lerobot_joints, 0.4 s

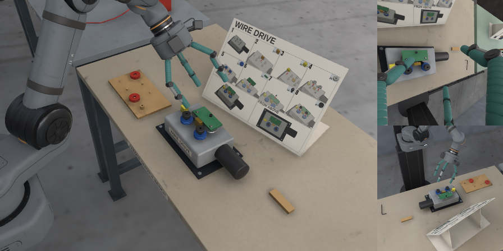R joints -22 -3 28 97 -65 71 166, 637 58 230, 31 -54 -78, 60 -53 60, 128. Torso joints 801. Base. Camera 161 -584 877, 39 60 -70, 84 -54 2
{"j1.pos": -22.1, "j2.pos": -2.8, "j3.pos": 27.8, "j4.pos": 97.2, "j5.pos": -64.9, "j6.pos": 71.1, "j7.pos": 166.0, "grip.pos": 100, "t1.pos": 801.3, "forward.pos": 0.0, "left.pos": 0.0, "turn_left.pos": 0.0}

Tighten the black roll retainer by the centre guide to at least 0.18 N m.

{"j1.pos": -26.6, "j2.pos": -4.1, "j3.pos": 31.2, "j4.pos": 95.9, "j5.pos": -79.1, "j6.pos": 80.4, "j7.pos": 163.1, "grip.pos": 100, "t1.pos": 801.4, "forward.pos": 0.0, "left.pos": -0.2, "turn_left.pos": 0.0}
